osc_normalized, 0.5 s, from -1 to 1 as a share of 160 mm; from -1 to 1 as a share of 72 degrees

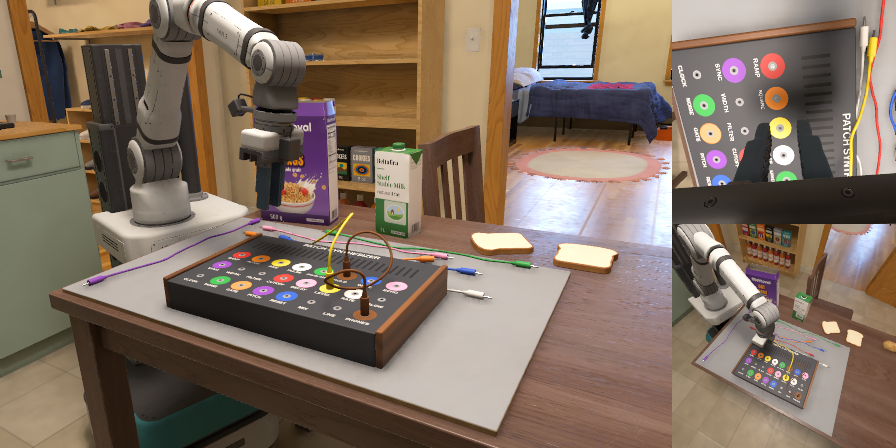R 637 -32 162, -10 -9 -99, -31 95 -6, 22. Base. Camera 1381 -498 392, -74 61 -30, 64 77 -3

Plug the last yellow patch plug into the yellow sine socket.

[-0.351, 0.534, -0.365, -0.209, 0.228, -0.275, 0.59, 0.000, 0.000, 0.000]
